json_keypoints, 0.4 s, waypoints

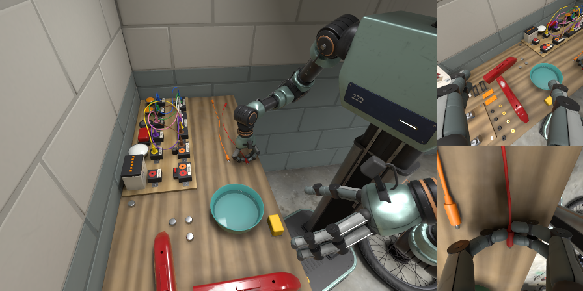R 297 -315 2, -6 10 -99, -98 16 7, 4, tips 0 -11 128, 12 9 129, -12 11 130. L 498 116 363, 56 -56 -61, -79 -57 -22, 126, tips 0 75 145, 12 -74 147, -12 -74 147. Base. Camera 741 214 710, -37 -64 -67, -88 48 2
{"right": {"points": [303.4, -327.2, 120.9, 308.7, -316.6, 0.9, 284.8, -312.8, 2.6], "thumb": [0.0, -11.4, 128.0], "index": [11.5, 9.3, 129.4], "middle": [-11.5, 10.6, 129.6]}, "left": {"points": [430.6, 182.3, 435.9, 440.3, 74.1, 346.8, 556.3, 157.0, 378.5], "thumb": [0.0, 75.1, 145.4], "index": [11.5, -74.1, 146.5], "middle": [-11.5, -74.1, 146.5]}, "base": [0.0, 0.0, 0.000]}

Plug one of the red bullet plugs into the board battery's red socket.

{"right": {"points": [335.9, -316.3, 167.6, 358.2, -324.2, 49.5, 338.7, -320.3, 47.2], "thumb": [0.0, 0.0, 120.7], "index": [11.5, 0.0, 124.4], "middle": [-11.5, 0.6, 124.4]}, "left": {"points": [430.8, 182.0, 435.8, 440.4, 73.9, 346.6, 556.5, 156.8, 378.4]}, "base": [0.0, 0.1, 0.000]}
